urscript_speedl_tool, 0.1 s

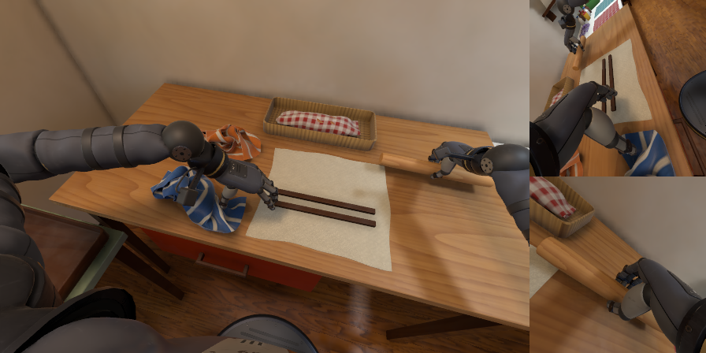R 497 517 432, 4 99 14, 25 -15 96, 32, tips 15 24 124, 20 71 125, 4 70 125, -13 70 122, -28 68 110. L -41 477 286, 0 100 0, -100 0 -2, 96, tips 15 12 123, 21 -106 124, 4 -106 125, -12 -107 122, -28 -104 102. Base. Head 15 52. Camera 1408, 0 79 62, 100 0 0

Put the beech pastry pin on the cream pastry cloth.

speedl(in_tool([0.087, -0.075, -0.011, 0.00, 0.00, 0.00]), a=5) # right
rq_move(210) # right
set_thumb([0.000, 0.000, 0.000]) # right
set_index([0.000, 0.000, 0.000]) # right
set_middle([0.000, 0.000, 0.000]) # right
set_ring([0.000, 0.000, 0.000]) # right
set_little([0.000, 0.000, 0.000]) # right
speedl(in_tool([0.000, 0.000, 0.000, 0.00, 0.00, 0.00]), a=5) # left
rq_move(0) # left
set_thumb([0.000, 0.000, 0.000]) # left
set_index([0.000, 0.000, 0.000]) # left
set_middle([0.000, 0.000, 0.000]) # left
set_ring([0.000, 0.000, 0.000]) # left
set_little([0.000, 0.000, 0.000]) # left
set_base([0.000, 0.000, 0.00])
set_head([0.00, 0.00])
